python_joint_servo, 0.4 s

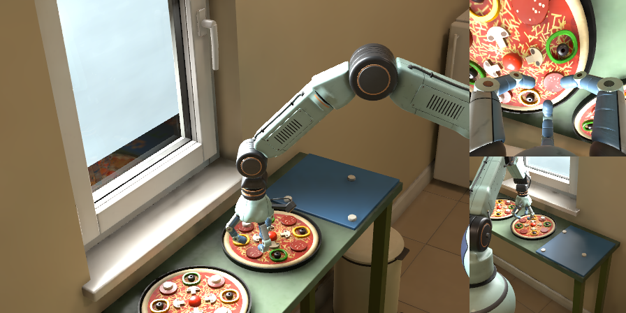R joints -19 52 77 -4 44 -59, 554 200 41, 0 0 -100, 16 99 0, 44, tips 0 -30 133, 26 15 133, -26 15 133. Torso joints 284. Base. Camera -81 1436 1097, 42 -76 -50, -89 -46 -5
arm.servo_j([-0.333, 0.905, 1.339, -0.067, 0.775, -1.034])
arm.gripper.move(0.044)
arm.move_thumb(0.000, -0.030, 0.133)
arm.move_index(0.026, 0.015, 0.133)
arm.move_middle(-0.026, 0.015, 0.133)
torso.move(0.284)
base.move(0.000, 0.000, 0.000)

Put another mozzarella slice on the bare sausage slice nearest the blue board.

arm.servo_j([-0.176, 0.845, 1.427, -0.039, 0.740, -1.136])
arm.gripper.move(0.038)
arm.move_thumb(0.000, -0.028, 0.133)
arm.move_index(0.024, 0.014, 0.132)
arm.move_middle(-0.024, 0.014, 0.132)
